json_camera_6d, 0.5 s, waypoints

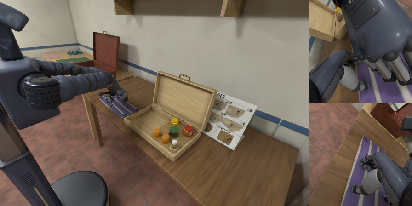R -397 15 1305, -1 86 51, -57 -43 70, 60, tips 15 9 124, 21 84 125, 4 84 125, -12 85 122, -27 87 110. L -311 -24 1375, 7 79 60, -77 -34 53, 59, tips 15 -10 125, 21 -84 125, 4 -84 125, -13 -85 122, -27 -87 110. Base. Camera 708, 2 -86 -51
{"right": {"position": [-0.397, 0.015, 1.305], "rotation": [-0.820, 0.284, -0.497, -0.572, -0.428, 0.700], "gripper": 0.060, "thumb": [0.015, 0.009, 0.124], "index": [0.021, 0.084, 0.125], "middle": [0.004, 0.084, 0.125], "ring": [-0.012, 0.085, 0.122], "little": [-0.027, 0.087, 0.110]}, "left": {"position": [-0.311, -0.024, 1.375], "rotation": [-0.628, 0.506, -0.591, -0.775, -0.337, 0.535], "gripper": 0.059, "thumb": [0.015, -0.010, 0.125], "index": [0.021, -0.084, 0.125], "middle": [0.004, -0.084, 0.125], "ring": [-0.013, -0.085, 0.122], "little": [-0.027, -0.087, 0.110]}, "base": [0.000, 0.000, 0.000]}

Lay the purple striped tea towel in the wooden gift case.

{"right": {"position": [-0.397, 0.018, 1.307], "rotation": [-0.820, 0.282, -0.498, -0.572, -0.426, 0.701], "gripper": 0.046, "thumb": [0.015, 0.017, 0.124], "index": [0.021, 0.077, 0.125], "middle": [0.004, 0.077, 0.125], "ring": [-0.012, 0.076, 0.122], "little": [-0.027, 0.081, 0.109]}, "left": {"position": [-0.311, -0.022, 1.377], "rotation": [-0.630, 0.505, -0.591, -0.774, -0.339, 0.535], "gripper": 0.047, "thumb": [0.015, -0.016, 0.125], "index": [0.021, -0.077, 0.125], "middle": [0.004, -0.076, 0.125], "ring": [-0.013, -0.077, 0.122], "little": [-0.027, -0.081, 0.109]}, "base": [0.000, 0.000, 0.000]}
